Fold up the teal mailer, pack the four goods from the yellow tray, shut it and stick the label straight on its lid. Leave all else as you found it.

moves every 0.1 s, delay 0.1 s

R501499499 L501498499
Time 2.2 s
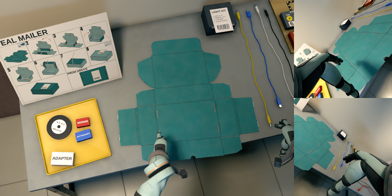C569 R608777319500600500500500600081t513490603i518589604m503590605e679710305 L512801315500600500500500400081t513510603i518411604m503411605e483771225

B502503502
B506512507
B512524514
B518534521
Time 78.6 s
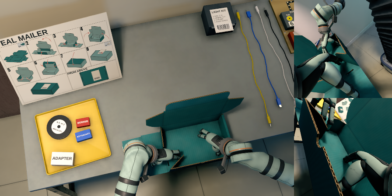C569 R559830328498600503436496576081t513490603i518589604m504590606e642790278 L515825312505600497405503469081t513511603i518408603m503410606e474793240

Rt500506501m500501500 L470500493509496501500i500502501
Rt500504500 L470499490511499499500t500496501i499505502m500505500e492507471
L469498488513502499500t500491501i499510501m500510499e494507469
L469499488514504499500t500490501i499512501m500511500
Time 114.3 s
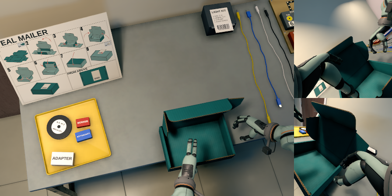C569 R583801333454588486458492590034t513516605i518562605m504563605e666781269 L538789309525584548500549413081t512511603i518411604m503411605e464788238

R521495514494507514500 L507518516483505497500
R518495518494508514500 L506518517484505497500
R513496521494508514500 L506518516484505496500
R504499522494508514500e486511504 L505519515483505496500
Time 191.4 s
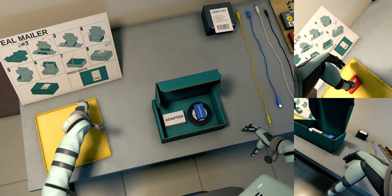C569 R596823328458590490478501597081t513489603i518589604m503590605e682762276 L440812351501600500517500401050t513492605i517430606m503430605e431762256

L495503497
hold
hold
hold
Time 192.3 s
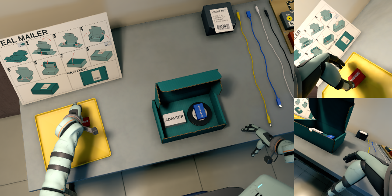C569 R596823328458590490478501597081t513489603i518589604m503590605e682762276 L436815350500600500517500401050t513492605i517430606m503430605e431763254

hold
hold
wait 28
L500510499500499500500
L500520499500498500500
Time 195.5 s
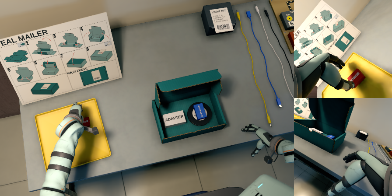C569 R596823328458590490478501597081t513489603i518589604m503590605e682762276 L436815350500600500517500401050t513492605i517430606m503430605e431763254

L500521499500498500500
L500518499
L501517499
L500515499
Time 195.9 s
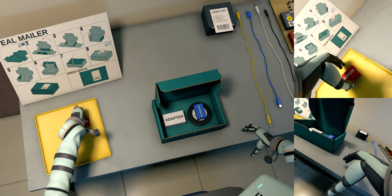C569 R596823328458590490478501597081t513489603i518589604m503590605e682762276 L436824350500600500519500402050t513492605i517430606m503430605e434768255

L500508499
hold
hold
Lt500498500i500502500m500503500
Lt500496500i500504500m500505500
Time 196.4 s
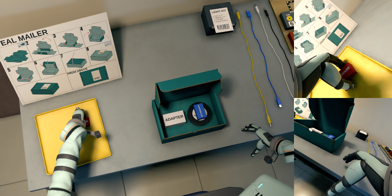C569 R596823328458590490478501597081t513489603i518589604m503590605e682762276 L436829350500600500519500402050t513492605i517430606m503429605e435770255

Lm500505500
Lt500496500i500504500m500505500
Lt500496500i500505500m500505500
Lt500496500i500505500m500505500
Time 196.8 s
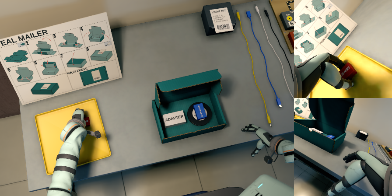C569 R596823328458590490478501597081t513489603i518589604m503590605e682762276 L436829350500600500519500402042t513488605i517433606m503434605e435770255

Lt500496500i500506500m500505500
Lt500495500i500506500m500505500
Lt500495500i500507500m500505500
Lt500499500i500507500m500501500
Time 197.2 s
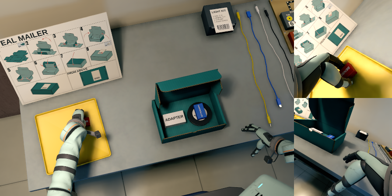C569 R596823328458590490478501597081t513489603i518589604m503590605e682762276 L436829350500600500519500402032t513484605i517440606m503440606e435770255

Lt500496499i500503499m500501499
Lt500491498i500504498m500502499
Lt501486497i500506498m500504499
Li500507498m500504499
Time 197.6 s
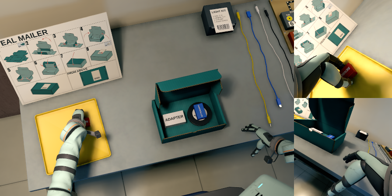C569 R596823328458590490478501597081t513489603i518589604m503590605e682762276 L436829350500600500519500402030t513484605i517442606m503441605e435770255

Li500508499m500505499
Li500508498
hold
hold
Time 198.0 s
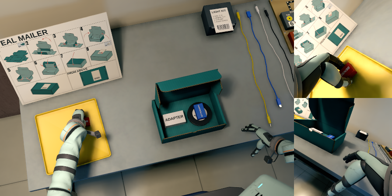C569 R596823328458590490478501597081t513489603i518589604m503590605e682762276 L436829350500600500519500402028t513483604i518442606m503442606e435770255

hold
L501493499
L501486499
L500478499
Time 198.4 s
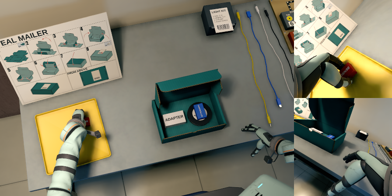C569 R596823328458590490478501597081t513489603i518589604m503590605e682762276 L436828350500600500519500402028t513483604i518442605m503442606e435769255

L500475499
L500483500
L501493500
hold
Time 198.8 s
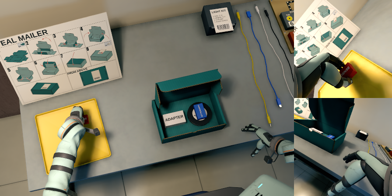C569 R596823328458590490478501597081t513489603i518589604m503590605e682762276 L436820350500600500519500402028t513483604i518442605m503442606e433766254

hold
hold
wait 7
L505485498500499500500
L512474496
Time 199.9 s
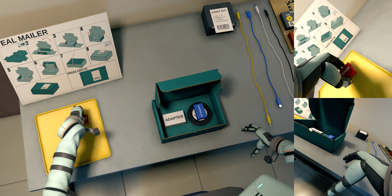C569 R596823328458590490478501597081t513489603i518589604m503590605e682762276 L436820350500600500519500402028t513483604i518442605m503442606e433766254

L525475493
L538481491
L547487489500499500500
L552491488
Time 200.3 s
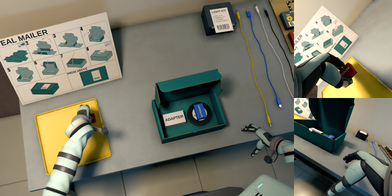C569 R596823328458590490478501597081t513489603i518589604m503590605e682762276 L446810348500600500520500402028t513483604i518442605m503442606e431763253

L553494487
L553495486
L554496485500499499500
L554497485
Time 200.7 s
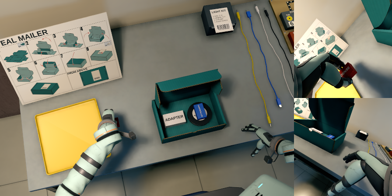C569 R596823328458590490478501597081t513489603i518589604m503590605e682762276 L469808343499600501521501402028t513483604i518442605m503442606e434768256

L553497487
L553497488499500500500e524517524
L554498491499499500500e530517527
L554498495
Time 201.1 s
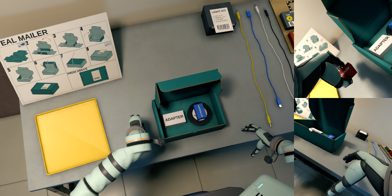C569 R596823328458590490478501597081t513489603i518589604m503590605e682762276 L493807337500600500522500402028t513483604i518442605m503442606e444776264

L552498502
L549499510
L542500519500499500500
L533502525
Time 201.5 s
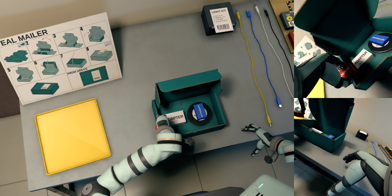C569 R596823328458590490478501597081t513489603i518589604m503590605e682762276 L516807338500600500523500403028t513483604i518442605m503442606e461783277

L519508527
L506514526501500499500e506491514
L498522519e500494506
L496527511e499500500
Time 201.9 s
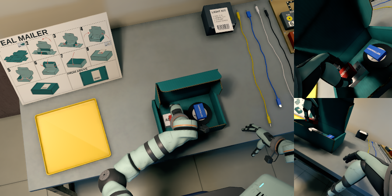C569 R596823329458590490478501597081t513489603i518589604m503590605e682762276 L527811350499600499524500403028t513483604i518442605m503442606e471782286

L497522505
L497515501
L498507499
Lt501491499i499506499
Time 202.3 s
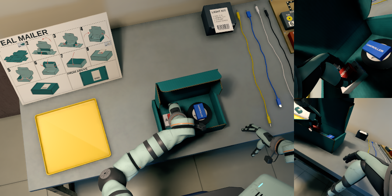C569 R596823328458590490478501597081t513489603i518589604m503590605e682762276 L526821353500600500524500403028t513483604i518442605m503442606e471782286

Lt500497500i500502500m500501500
Lt500501500i500499500m500499500
Lt500501500i500499500m500498500
Lt500501500i500498500m500498500
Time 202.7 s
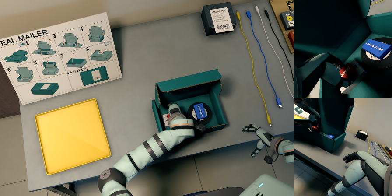C569 R596823328458590490478501597081t513489603i518589604m503590605e682762276 L526822353500600500524500403030t513484605i518441606m503441606e471782285

Lt500502500i500497500m500497500
Lt500505500i500493500m500493500
Lt500508500i500490500m500490500
Lt500505500
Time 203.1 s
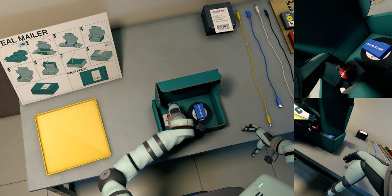C569 R596823329458590490478501597081t513489603i518589604m503590605e682762276 L526822353500600500524500403039t513488605i518436606m503436606e471782285

hold
hold
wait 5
L498498499
hold
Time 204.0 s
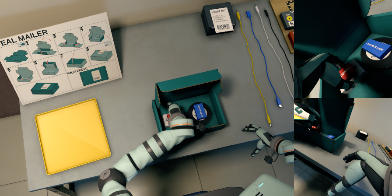C569 R596823329458590490478501597081t513489603i518589604m503590605e682762276 L526822353500600500524500403049t513491605i518430606m503430606e471782285

hold
hold
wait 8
L500482495
L500467490
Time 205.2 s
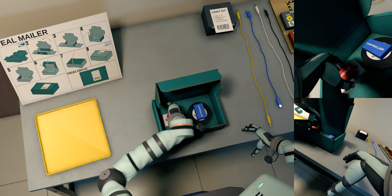C569 R596823329458590490478501597081t513489603i518589604m503590605e682762276 L525821353500600500524500403049t513491605i518430606m503430606e471782285

L499468480
L495476472499500499500e491503490
L480485469498499496500e477503481
L466492471497499494500t500502500i500498500m500498500
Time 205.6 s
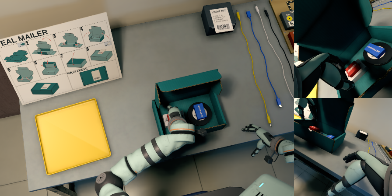C569 R596823329458590490478501597081t513489603i518589604m503590605e682762276 L524808344502600500524499403049t513491605i518430606m503430606e469783283

L464493480497499493500t500508500i500492500m500492500
R496498498501499499500 L468491493497499494500t500513500i500487500m500487500
R482499495502494497500 L470486512497499494500t500517499i500487500m500483500
R467499492503488495500 L470481528497499493500t500518496i500483496m500482497
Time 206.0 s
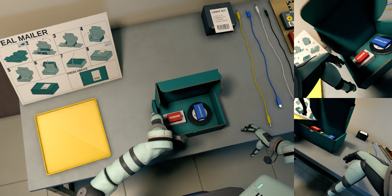C569 R594823328460591490476500597081t513489603i518589604m503590605e682763276 L510805338512599496525493403068t513501605i518420606m503420606e455782273

R459498491504486494500 L472480538496498492500t500517493i500483492m500482493
R458498490504485494500 L474480542496498491500t499517490i500482489m500482489
R458499489504485494500 L476482544497499491500t499517487i500483488m500484488
R458500489504485494500 L479484545498499492500t500513490i500487490m500488491
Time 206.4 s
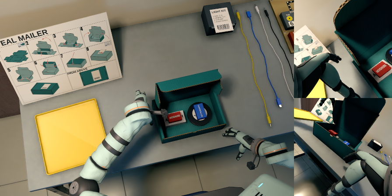C569 R577823324470595488456498590081t513489603i518589604m503590605e673774285 L498797356525596490526484405081t513521597i518400598m503399598e451774278

R459500489504485494500 L487490545498498492500
R459500490504486494500 L496495545498498493500
R459501492504486494500e461514528 L508498546498498493500
R459503495503485494500 L518500546498498492500t500500499
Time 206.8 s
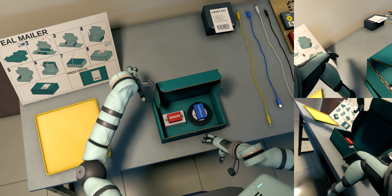C569 R559824320483598489437497577081t513489603i518589604m503590605e657784295 L494793376537592486525476406081t513531590i518390590m503390591e457766290

R460506500504485494500 L527500539498499493500
R463508504504487495500 L534499530498499493500
R477504502502492497500 L542499519498498493500
L546500509498498494500
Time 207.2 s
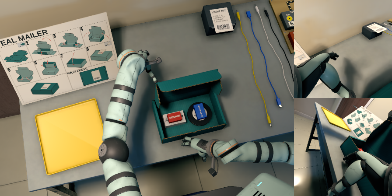C569 R542828321493599492422500563081t513489603i518589604m503590605e639787307 L507793392549586482523468408081t513531589i518390590m503389591e475757304

R501498499 L531499502499499496500
L511498499
hold
hold
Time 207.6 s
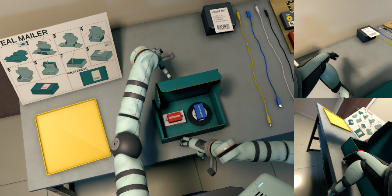C569 R542827321494599492421500562081t513489603i518589604m503590605e638787308 L518793394553583482522465409081t513531589i518390590m503389591e484754307

hold
hold
R500499499
hold
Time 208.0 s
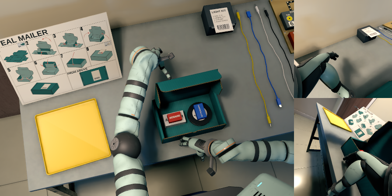C569 R542828321494599492422500562081t513489603i518589604m503590605e638787308 L517794394553583482522466409081t513531589i518390590m503389591e484754307

hold
hold
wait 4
R499498502 L502501487496500499500
R497498504 L505504476492500498500
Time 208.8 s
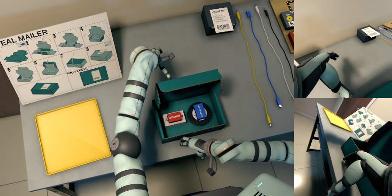C569 R542828321494599492422500562081t513489603i518589604m503590605e638787308 L517794393553583481522465409081t513531589i518390590m503389591e484754307

L506505473491500498500
R499499501 L505506473490500498500
L505509473490501497500
L506511474490501497500
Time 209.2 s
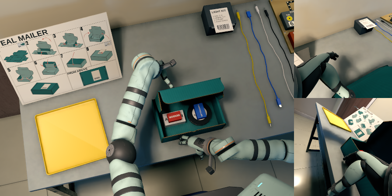C569 R541828322493599492421500562081t513489603i518589604m504589606e637787308 L520797382556577470521452415081t513530589i518390590m503389591e480761304

L506513475489500497500t500501500
Rm499502499 L505514476488500497500
L505516478489500498500t499501500
L505518479491500498500t498501499
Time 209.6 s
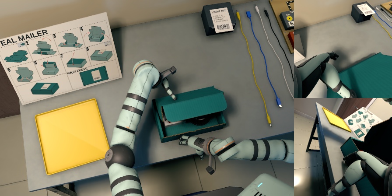C569 R541828322493599492421500562081t513489603i518589604m504589606e637787308 L522803371559569457519437425081t514531589i518390590m503389591e479766301

L505519479494501498500
R500496496 L504518481496501499500t497500500
R503484481m499502499 L502512488
R505472467
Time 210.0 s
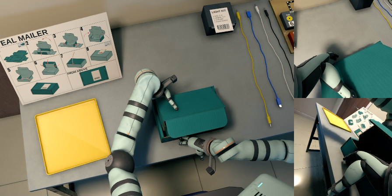C569 R542826320494599492422500562081t513489603i518589604m503590605e637787308 L524811363560563451517430431081t514532589i518390590m503389591e478771298

R505464471m500499500 Lt496500500
R503459482 L500498499t495500500
R501453492
R499452497e486483525 Lt496499499
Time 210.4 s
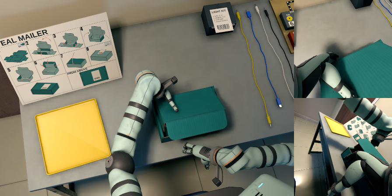C569 R544810310493599492422500562081t513489603i518589604m503590605e636788308 L525811363560563451517430431081t512532589i518390590m503389591e478772297

R499468498e490486519 Lt498499499
hold
Lt498499499
hold
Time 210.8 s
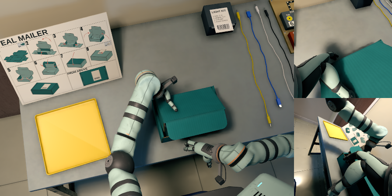C569 R543800310493599492422500562081t513489603i518589604m503590605e632783315 L524812363560563451517430431081t512531588i518390590m503389591e478772297

Lt498500500
Lt499500500
Lt500500501
R500498499
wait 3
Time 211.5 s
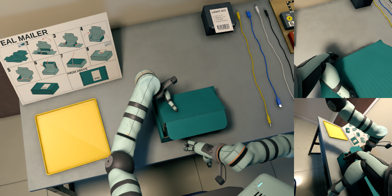C569 R543800310494599492422500562081t513489603i518589604m503590605e632783315 L524811363560563451517430431081t513531589i518390590m503389591e478772297

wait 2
R497500508
R495503515500501500500
R496509514 L501499499501501500500t499499501
R498515510
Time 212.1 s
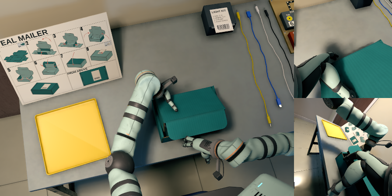C569 R542801314494599491422500563081t513489603i518589604m503589605e632782316 L524811363560563451517430431081t513532589i518390590m503389591e478772297

R497520514m500502500 L500500498
R496522519 L500501497
R496516518m499503500
R496508515 L501501498
